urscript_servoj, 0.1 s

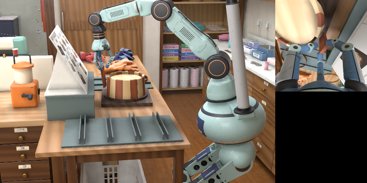R joints 17 30 65 2 81 -9, 530 -158 176, -10 2 -99, 98 -14 -11, 30, tips 0 -18 143, 24 9 145, -23 10 146. Torso joints 180. Base. Camera 366 1737 633, -1 -95 -30, -100 1 0
servoj([0.2895, 0.5298, 1.1281, 0.0428, 1.4087, -0.1559])
rq_move(201)
set_thumb([0.000, -0.018, 0.143])
set_index([0.024, 0.009, 0.145])
set_middle([-0.023, 0.010, 0.146])
set_torso([0.180])
set_base([0.000, 0.000, 0.0000])

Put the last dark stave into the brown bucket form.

servoj([0.3255, 0.4919, 1.2437, 0.0630, 1.3049, -0.0587])
rq_move(228)
set_index([0.013, 0.008, 0.142])
set_middle([-0.012, 0.007, 0.142])
